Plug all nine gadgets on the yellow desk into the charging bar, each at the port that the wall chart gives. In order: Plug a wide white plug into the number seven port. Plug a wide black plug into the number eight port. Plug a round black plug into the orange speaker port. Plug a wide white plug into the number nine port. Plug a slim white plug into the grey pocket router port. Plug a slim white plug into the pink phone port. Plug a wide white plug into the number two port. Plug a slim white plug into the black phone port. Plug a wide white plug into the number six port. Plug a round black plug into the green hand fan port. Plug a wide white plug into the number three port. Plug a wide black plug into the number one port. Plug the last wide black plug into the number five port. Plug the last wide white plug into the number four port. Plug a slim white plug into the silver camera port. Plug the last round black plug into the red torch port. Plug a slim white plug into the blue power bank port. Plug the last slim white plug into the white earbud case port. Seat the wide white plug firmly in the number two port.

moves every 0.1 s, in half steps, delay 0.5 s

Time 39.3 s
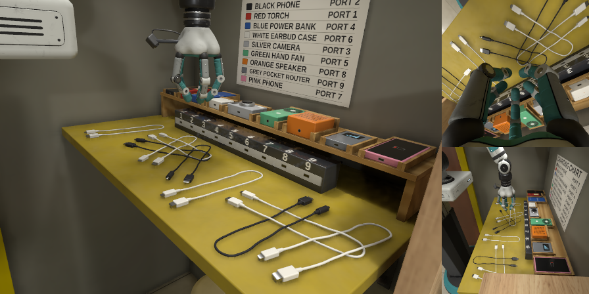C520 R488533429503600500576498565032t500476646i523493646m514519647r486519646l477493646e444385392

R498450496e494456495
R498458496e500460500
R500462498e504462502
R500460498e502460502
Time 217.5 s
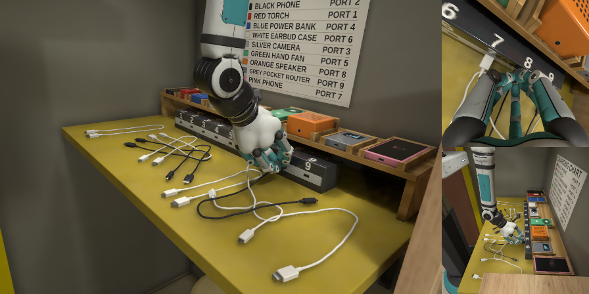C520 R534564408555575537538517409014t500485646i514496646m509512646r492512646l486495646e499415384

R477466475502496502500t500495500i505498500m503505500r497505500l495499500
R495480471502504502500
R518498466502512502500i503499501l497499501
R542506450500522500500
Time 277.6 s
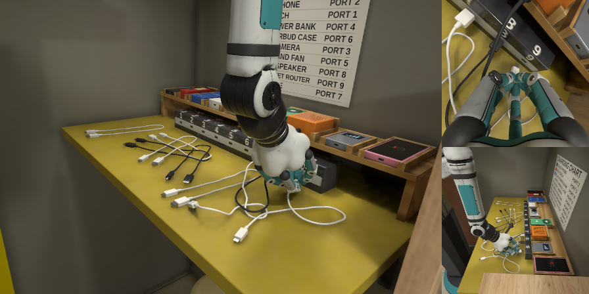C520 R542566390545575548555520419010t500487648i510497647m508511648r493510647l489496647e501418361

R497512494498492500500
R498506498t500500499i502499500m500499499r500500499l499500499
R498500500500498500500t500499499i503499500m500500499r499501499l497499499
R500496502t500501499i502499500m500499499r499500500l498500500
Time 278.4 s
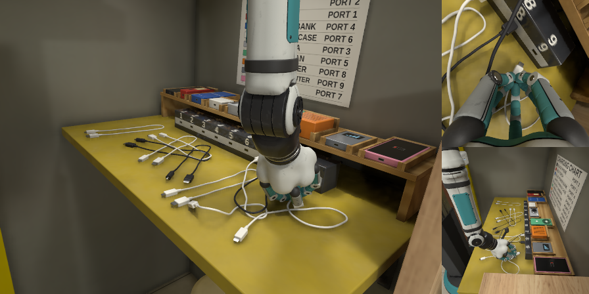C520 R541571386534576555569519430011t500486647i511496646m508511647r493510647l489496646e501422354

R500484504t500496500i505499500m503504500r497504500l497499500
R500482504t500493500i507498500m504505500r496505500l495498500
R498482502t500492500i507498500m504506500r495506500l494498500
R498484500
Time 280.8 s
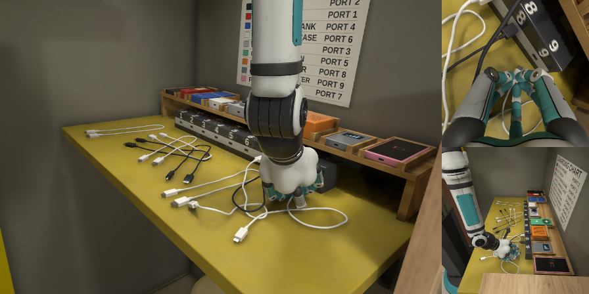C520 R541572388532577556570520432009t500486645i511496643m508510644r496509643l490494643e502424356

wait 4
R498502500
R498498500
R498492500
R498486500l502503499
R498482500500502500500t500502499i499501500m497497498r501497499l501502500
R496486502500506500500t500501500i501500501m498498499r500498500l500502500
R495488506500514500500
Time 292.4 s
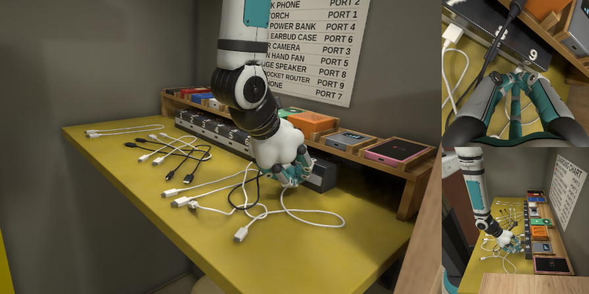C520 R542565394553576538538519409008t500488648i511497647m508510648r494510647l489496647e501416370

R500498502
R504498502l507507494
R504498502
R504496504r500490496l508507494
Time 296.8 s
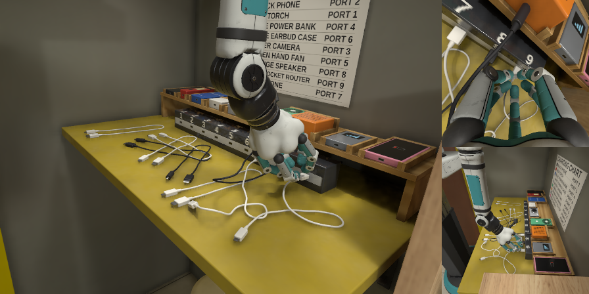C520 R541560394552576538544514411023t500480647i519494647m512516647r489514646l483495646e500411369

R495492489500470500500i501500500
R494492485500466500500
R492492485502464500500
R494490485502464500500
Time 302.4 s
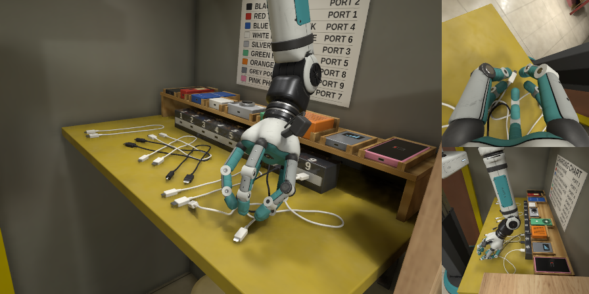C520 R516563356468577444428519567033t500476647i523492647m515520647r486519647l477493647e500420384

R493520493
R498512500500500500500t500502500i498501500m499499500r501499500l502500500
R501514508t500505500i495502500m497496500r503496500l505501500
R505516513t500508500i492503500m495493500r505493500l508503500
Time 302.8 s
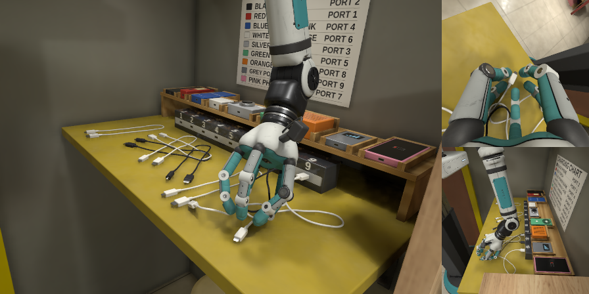C520 R515566355469577444428520567033t500476647i523492647m515520647r486519647l477493647e500422383

R503514508t500508500i492502500m493491500r503492501l507505501
R500510502t500505500m497495500r499497502l501504502
R498508500m498497499l498503501
Rt500504498i494502497m496495497r499497499l501504499
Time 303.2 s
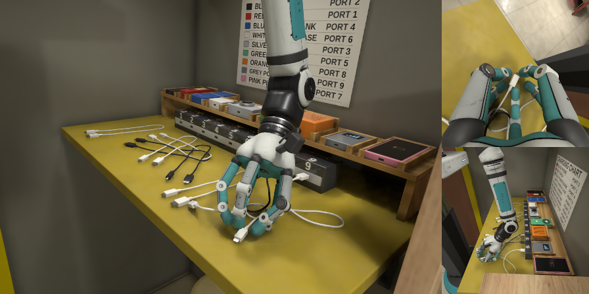C520 R515570355469576443428521566029t500478647i522493647m514519647r489518646l481491646e501426384

R496506498t500508496i490503495m493492494r501493497l505505497
R496506498t500506497i493502496m494494496r499495498l503505498
R496506498t500506497i495502497m495495496r499495498l503505498
hold
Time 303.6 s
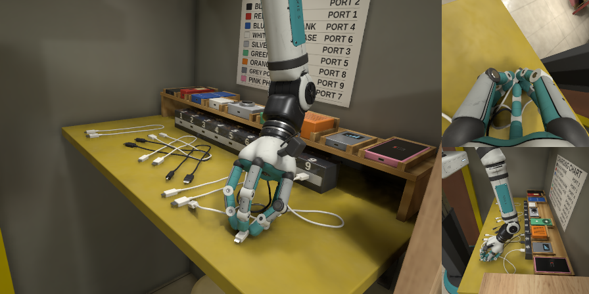C520 R516571357470577443428521566013t500484647i514495647m510512647r496511645l491493645e500428385

Rr498496499
hold
hold
R496502498
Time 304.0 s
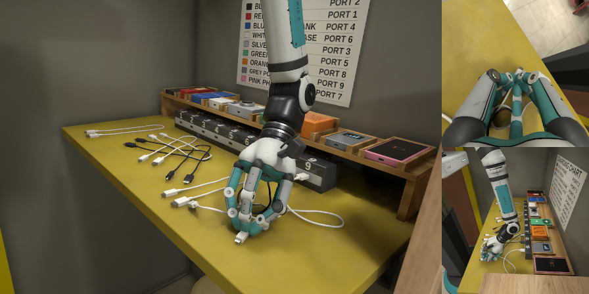C520 R516572357470577443428521566007t500488645i509497644m507510645r498509643l493494644e500428385

R496498498
R496494498
R496488498
R498482500t500502499i499500499m498496498r498497499l501504499
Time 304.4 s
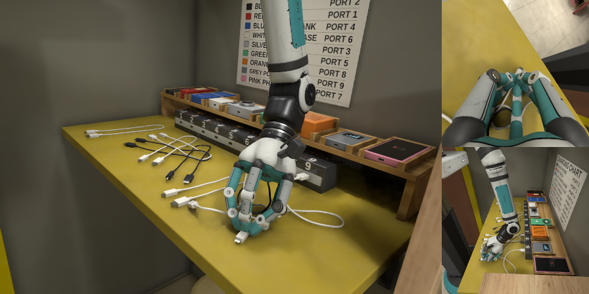C520 R516572357470577443428521566007t500488645i509497644m507510645r498509643l493494644e500428385

R498476500
R498472500
R496472498i498501499r499496499
R496474498t500503499i497501499m498495498r500495499l503503498
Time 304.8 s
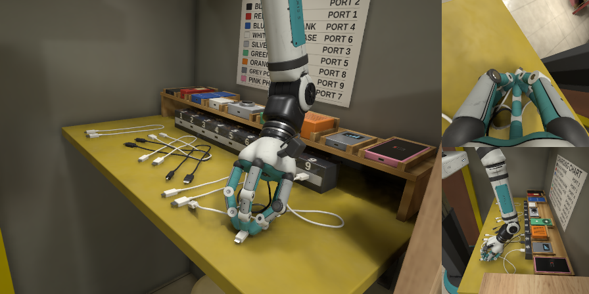C520 R515571357470577443428520566006t500488645i509497644m506510645r497510644l492494644e500427385

R498482498t500504498i496501498m497494497r501494498l505504497
Ri495501498r501494497
Rt500505497r502493496l506503496
hold
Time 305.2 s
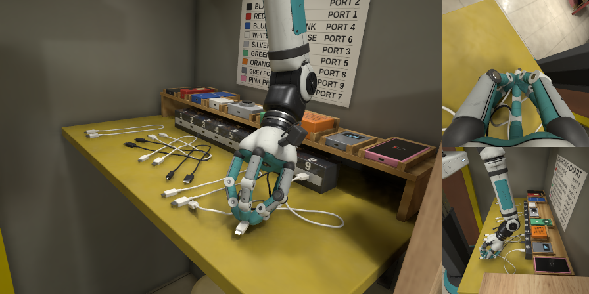C520 R515566357470577443428521566007t500488645i509497644m506510645r496510644l491495645e500422385

Ri495502497
Rt500501501i501500502m500500501r497502501l497500501
Rt500501500i500500501m499499499r500498499l501502499
Rt500504498i495502497m496494496r503494497l506503497
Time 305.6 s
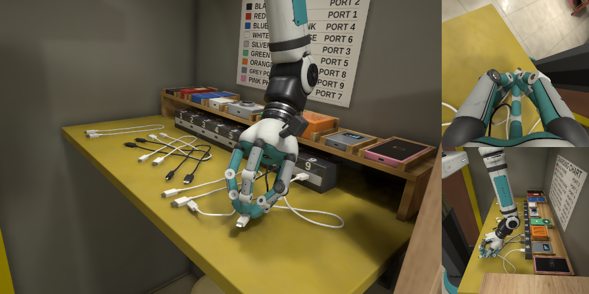C520 R515564356470577443428521566007t500488645i509497644m506509645r495510645l490495645e500420384

Rt500501500i501500501m500500501r499501501l498500501
Ri501500500m500500501r499500500l499501500
Rt500504498i496501498m497496497r502496498l503502498
Rt500504498i496501498m497496497r502496498
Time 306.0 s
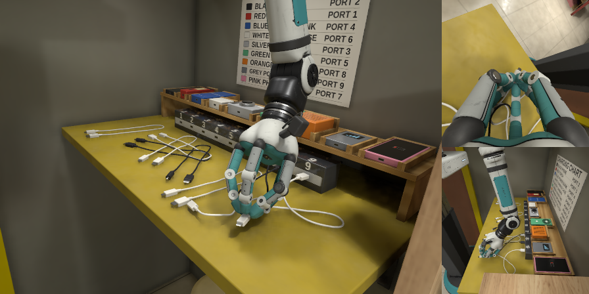C520 R515564356469577443428520566010t500487647i510497646m507510646r493511646l488496646e500420384

Rt500506497i493502496m496493495r504494496l507502496
Rt500502499i497501499m498497498r501497498l503502499
hold
Rl502502499
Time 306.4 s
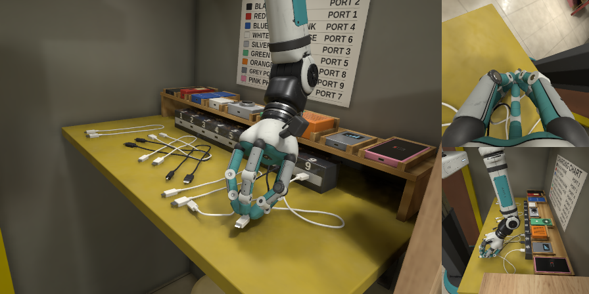C520 R515564356469577443428520566010t500488647i510497646m507510647r493511646l488496646e500420384

hold
hold
hold
hold
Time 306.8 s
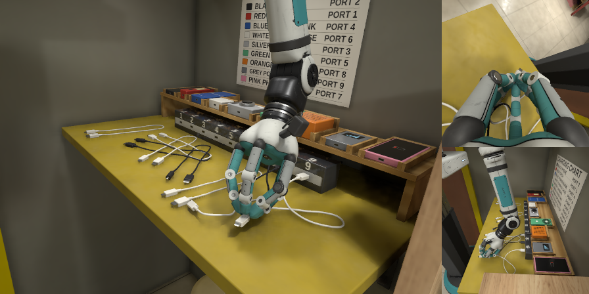C520 R515564356469577443428520566008t500488646i509497646m506510646r493511646l488495646e500420384

hold
R498496500500506500500
R498494500500510500500
hold
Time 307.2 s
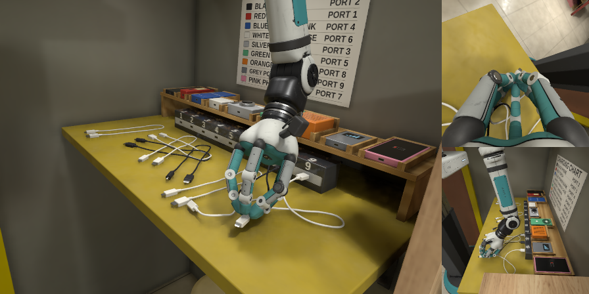C520 R515564356469577443428520566008t500488646i509497646m506510646r493511646l488495646e500420384

hold
hold
R500494500500508500500
R500488502500516500500
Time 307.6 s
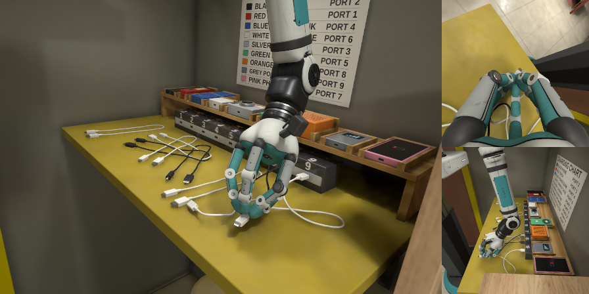C520 R515563356467576444431520569008t500488646i509497646m506510646r493511646l488495646e500420384

R502486502500520500500
R502488500500522500500
R502486500500528500500
R502482502502534500500
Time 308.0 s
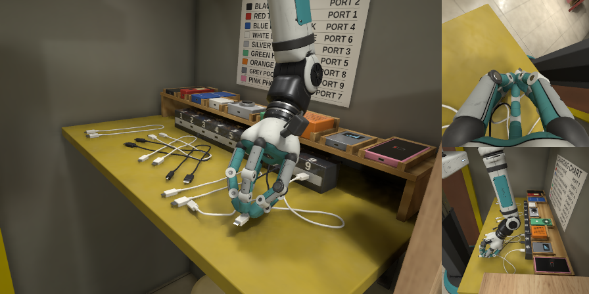C520 R515563357466576445433520571008t500488646i509497646m506510646r493511646l488495646e500420383

R502478502502536500500
R502478502500538500500
R504480504500538500500
R504482504500536500500
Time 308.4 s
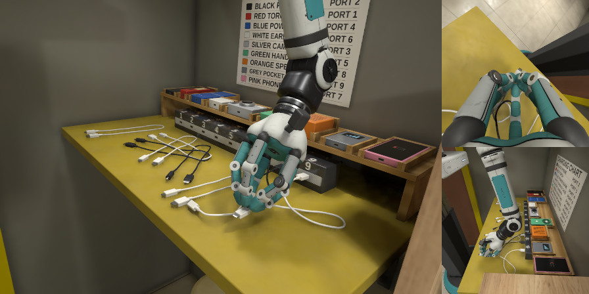C520 R516560357456576452447521582008t500488646i509497646m506510646r493511646l488495646e500420380

R504486504500536500500
R503488506502538500500
R505488507502538500500
R505486507500536500500
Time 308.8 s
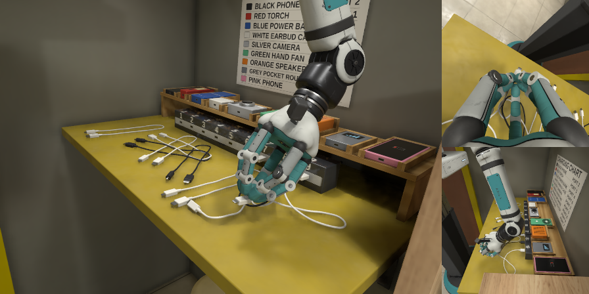C520 R516556359445577467472520594008t500488646i509497646m506510646r493510646l488496646e501419374

R505488507500536500500
R505488507500538500500
R503488508500538500500
R503486510500536500500
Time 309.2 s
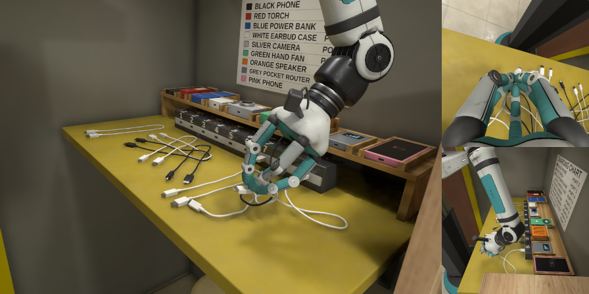C520 R518553361438577484499520598008t500488646i509497646m506510646r493510646l488496646e501419369

R501488512502536500500
R501488512502538500500
R499486512500538500500
R499486512500536500500
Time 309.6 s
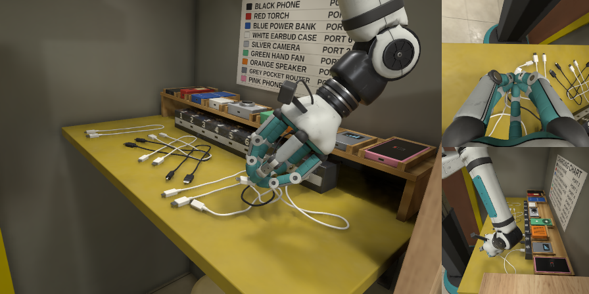C520 R519551363436577502527520594008t500488646i509497646m506510646r493510646l488496646e501418363

R498488514500536500500
R498488514500538500500
R501488512500538500500
R501488512502536500500
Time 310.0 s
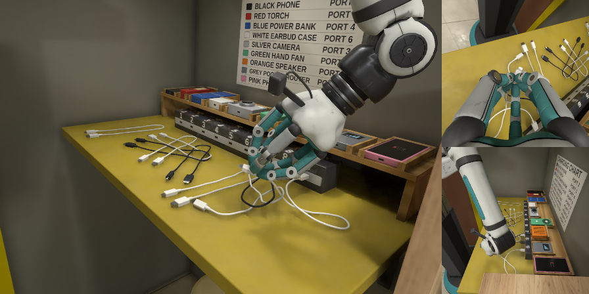C520 R520548366439577520552520583008t500488646i509497646m506510646r493510646l488496646e501416359

R505490511502536498500
R509494511500538498500
R511496509500538500500
R513494508500536500500
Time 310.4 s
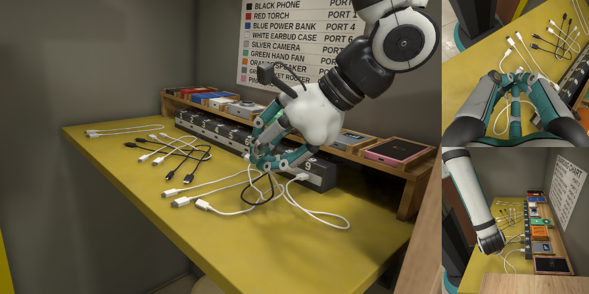C520 R521546370447577536573521565008t500488646i509497646m506510646r493510646l488496646e499412354

R515494506500536500500
R518496504500538500500
R518496502500538498500
R520496502500536498500
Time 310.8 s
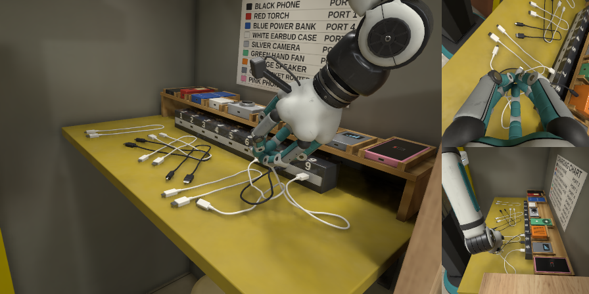C520 R523545372459577550589520541008t500488646i509497646m506510646r493510646l488496646e498409351

R518496504500536500500
R515496508500538500500
R513496510500538498500
R511494509500536498500i498501498
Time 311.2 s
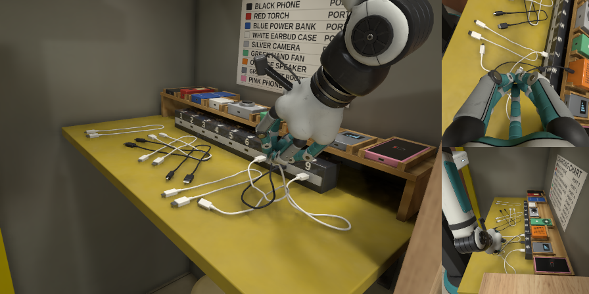C520 R528544374475577559597520515008t500488646i509497646m506510646r493510646l488496646e496406347

R511494511500536500500
R511496511500536500500
R513496514500536498500i498501499
R514496516502538498500
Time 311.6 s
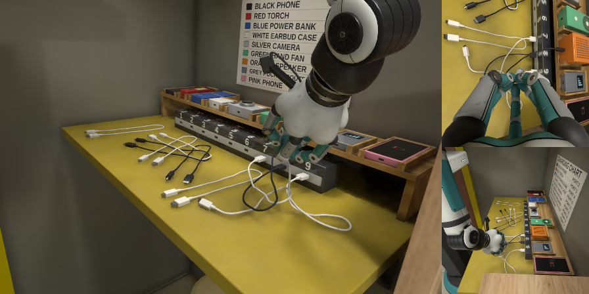C520 R533544375493577564597520487008t500488646i509497646m506510646r493510646l488496646e495403346

R516500516502538500500
R518502518500536500500i497501499
R520502520500536498500
R522504523500536498500
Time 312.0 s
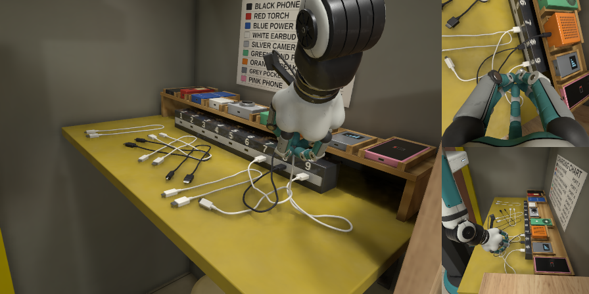C520 R537543378511577563590520461008t500488646i510497645m506510646r493510646l488496646e494400347

R522504521502536500500
R522502521502536500500
R522502523500536498500
R522504523500534498500
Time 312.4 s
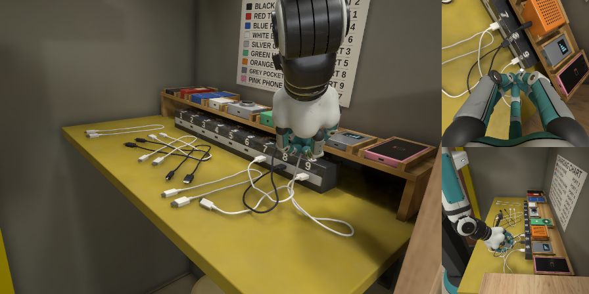C520 R542544382528576558575520437008t500488646i509497645m506510646r493510646l488496646e494399351

R522504523502526498500
R524502523500518498500
R520500518
R515500514500502500500
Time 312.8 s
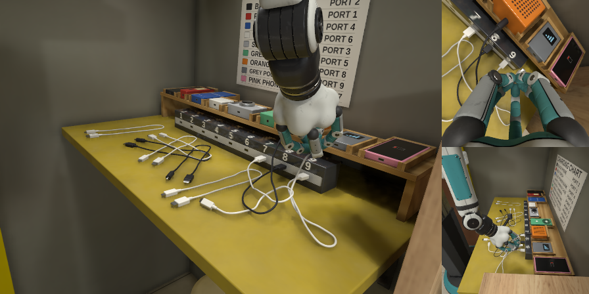C520 R548545387543576549555521419008t500488646i509497646m506510646r493510646l488496646e495399358

hold
hold
hold
hold
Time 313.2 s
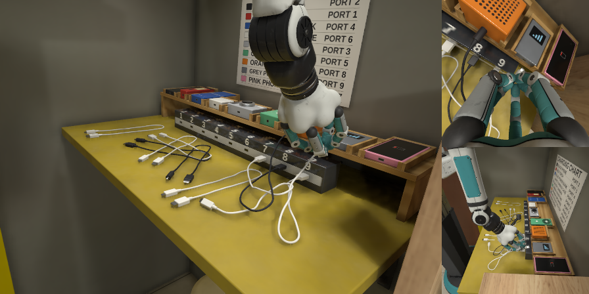C520 R553546391550576543543521412008t500488646i509497646m506510646r493510646l488496646e496400365

hold
hold
hold
hold
hold
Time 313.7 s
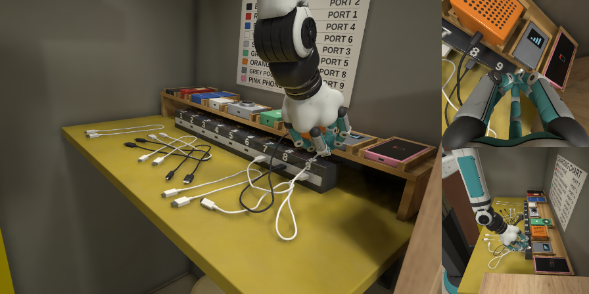C520 R554546392550576543543521412008t500488646i509497646m506510646r493510646l488496646e496401365

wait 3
Ri498501498
hold
R498498502498502500500
R499498506494504503500i498501499
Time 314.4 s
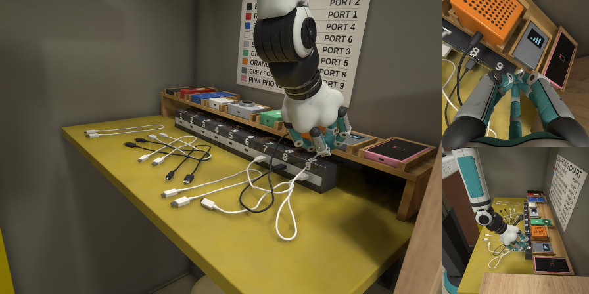C520 R554546392550576543543521412008t500488646i509497646m506510646r493510646l488496646e496401365

R501498510489504505500
R501500512487504507500
R499500510489504507500
Ri497501499
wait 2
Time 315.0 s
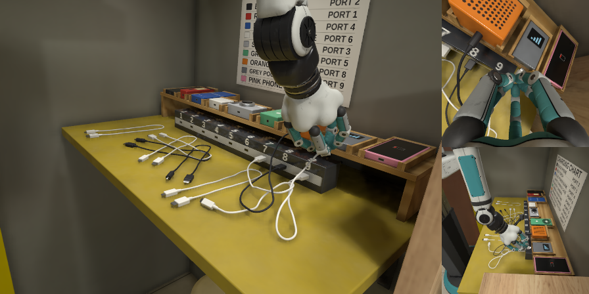C520 R555546393549578539541519411008t500488646i510497645m506510646r493510646l488496646e496399368

hold
hold
R500498502
R502498502
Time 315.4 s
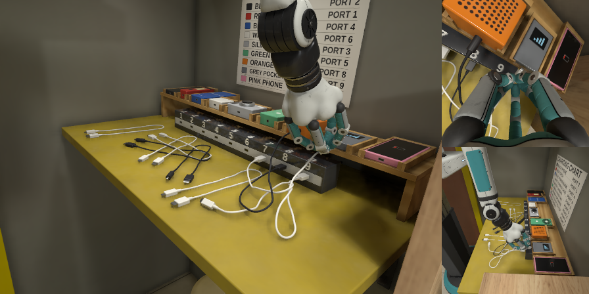C520 R555547394547582534539515409008t500488646i510497645m506510646r493510646l488496646e495398371

R502498502
R502498502
R502496504
R502496504
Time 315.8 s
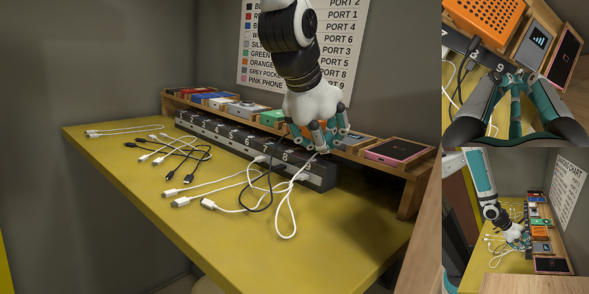C520 R555547394547582534539515409008t500488646i509497646m506510646r493510646l488496646e495398371

R502498504
R502498502
hold
hold
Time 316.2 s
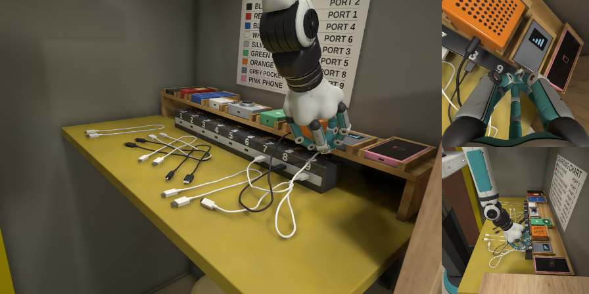C520 R556547395547582534539515409008t500488646i509497646m506510646r493510646l488496646e495398372

hold
hold
hold
R502498502496498500500
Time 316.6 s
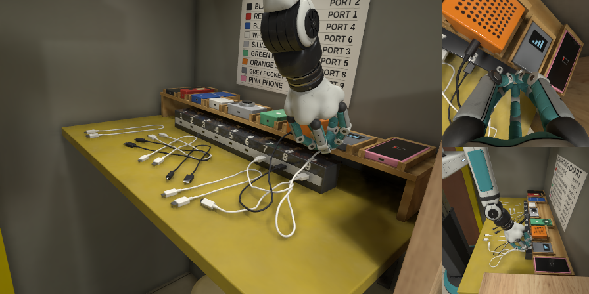C520 R556547396547582534539515409009t500488646i509497646m506510646r492511646l488496646e495398372

R504496502494496501500
R504496502496494502500
R504496500496494500500
R502496500496496500500
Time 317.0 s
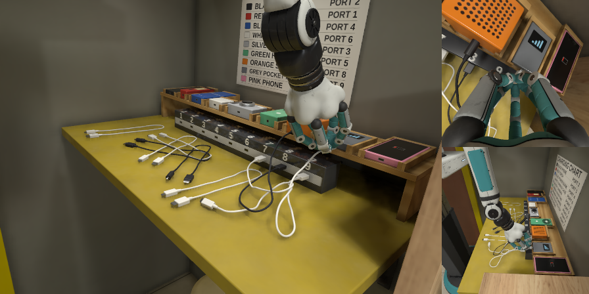C520 R556547396547582534539515409009t500488646i509497646m506510646r492511646l488496646e495398372

hold
R502498502
hold
hold
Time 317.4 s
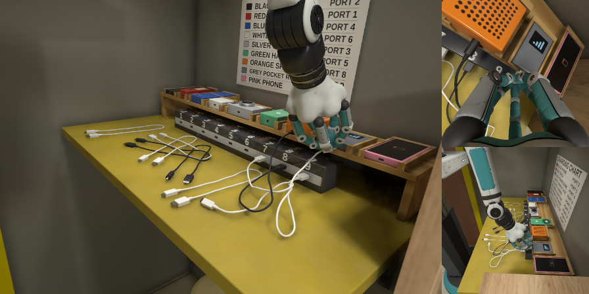C520 R557547396545584532542512410009t500488646i509497645m506510646r491511646l488496646e495398373

hold
R502498502502498498500
R504496502503494494500r504497498
R508494503503492492500
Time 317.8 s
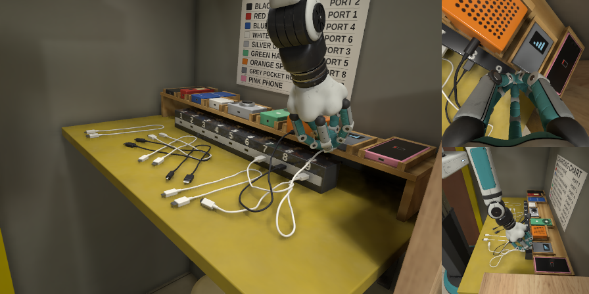C520 R557546396544584531542511410009t500488646i509497645m506510646r491511646l487496646e495398373

R511494505503490490500i498501499
R513492508503488488500
R515492510505490489500
R517494510505492489500l506502497
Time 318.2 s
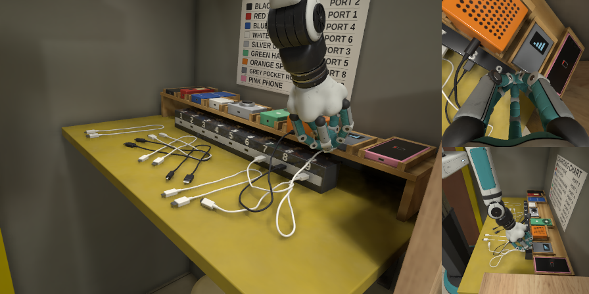C520 R557546396545583533544511411010t500488646i509497645m506510646r490511646l487496646e495398373

R517494510505494491500
R515494510503496494500
R515496510
hold
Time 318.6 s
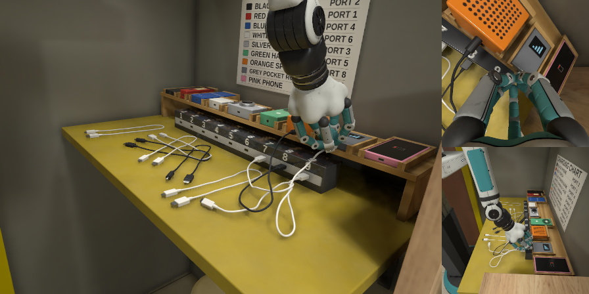C520 R557545396547580537551510415011t500488646i509497646m505510646r486511647l484495648e496399371

hold
R515496508
R513496506
R514496504
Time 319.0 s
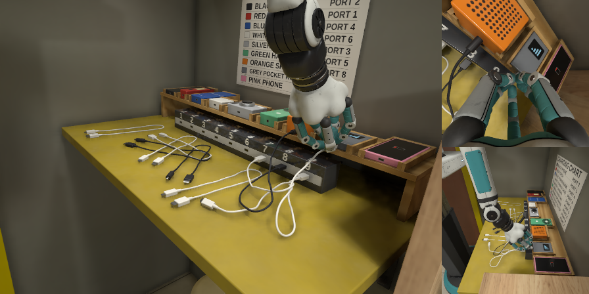C520 R558545396548579539554509416012t500488646i509497646m505510646r484510647l483494648e496399370

R512496501
R512494501r510498497
R510496503
hold
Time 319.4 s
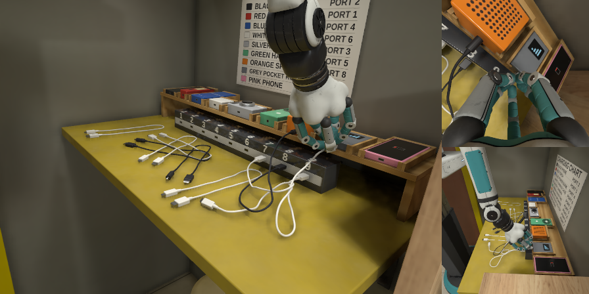C520 R558545396548579539554509416012t500488646i509497646m505510646r485510647l483494648e496399370

R507498505
hold
hold
hold
